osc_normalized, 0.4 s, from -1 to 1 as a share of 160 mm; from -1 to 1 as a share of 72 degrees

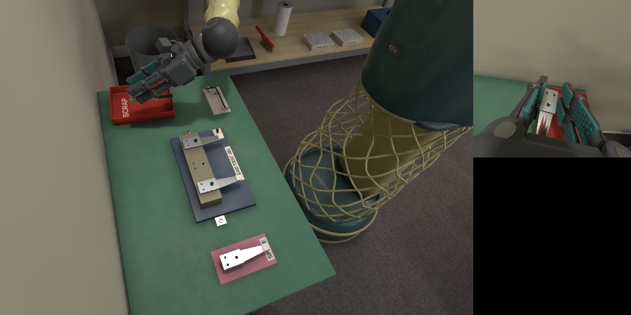R 909 -37 126, 85 -4 -53, -8 -100 -4, 28. Camera 891 522 605, -26 -52 -81, -95 30 11

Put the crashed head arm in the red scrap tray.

[0.182, -0.352, -0.237, -0.062, 0.040, 0.035, 1.00]
